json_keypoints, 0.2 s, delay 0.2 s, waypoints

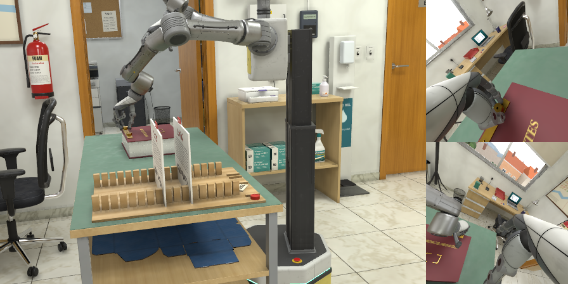R 557 75 1284, 0 0 -100, 100 0 0, 104, tips 9 -10 133, 25 112 135, 7 113 135, -11 113 131. L 705 207 948, 0 0 -100, -98 20 0, 19, tips 15 -32 134, 26 -66 135, 6 -68 135, -11 -45 61. Base. Camera 211 2231 1333, 5 -97 -23, -100 -4 -3
{"right": {"points": [557.7, 75.5, 1403.5, 495.6, 75.4, 1283.6, 619.3, 75.3, 1283.4], "thumb": [8.8, -10.0, 133.1], "index": [24.9, 112.2, 134.9], "middle": [6.5, 112.7, 135.3], "ring": [-11.4, 113.1, 131.3]}, "left": {"points": [704.4, 207.1, 1068.1, 685.4, 210.9, 948.1, 723.8, 203.1, 948.2], "thumb": [15.4, -31.7, 134.3], "index": [25.7, -65.8, 135.5], "middle": [6.5, -68.3, 135.3], "ring": [-11.0, -45.0, 60.6]}, "base": [0.0, 0.0, 0.000]}

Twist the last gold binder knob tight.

{"right": {"points": [557.2, 75.8, 1403.4, 495.2, 75.7, 1283.5, 618.9, 75.7, 1283.3]}, "left": {"points": [704.2, 207.7, 1068.4, 678.5, 212.5, 948.4, 729.7, 202.6, 948.4], "thumb": [14.4, -25.3, 134.3], "index": [25.7, -74.1, 135.5], "middle": [6.5, -74.6, 135.5], "ring": [-11.0, -44.4, 65.1]}, "base": [0.1, -0.1, 0.000]}
